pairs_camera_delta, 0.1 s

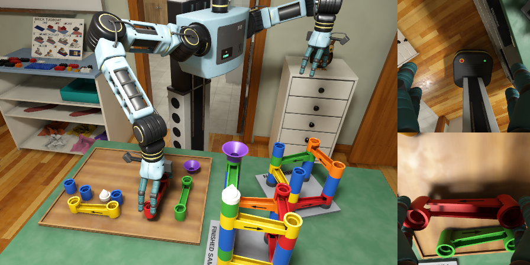R -126 176 813, -1 83 55, 24 -54 81, 112, tips 20 -72 127, 19 74 126, -19 73 127, -19 -75 126. L 433 -246 1019, -1 83 56, -64 43 -64, 112, tips 19 66 131, 19 -66 131, -19 -66 131, -19 66 131. Base. Camera 661, 1 -83 -55

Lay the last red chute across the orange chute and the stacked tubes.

R: position x=+27 y=-45 z=-21 rotation rx=+0.1 ry=-5.4 rz=-3.6 thumb thumb_x=-1 thumb_y=+7 thumb_z=+3 index index_x=+0 index_y=-11 index_z=+4 middle middle_x=+0 middle_y=-11 middle_z=+5 ring ring_x=+0 ring_y=+10 ring_z=+4 | L: position x=+0 y=+0 z=+1 rotation rx=-0.1 ry=-0.1 rz=+0.1 | base forward=+0 left=+0 turn_left=+0.0
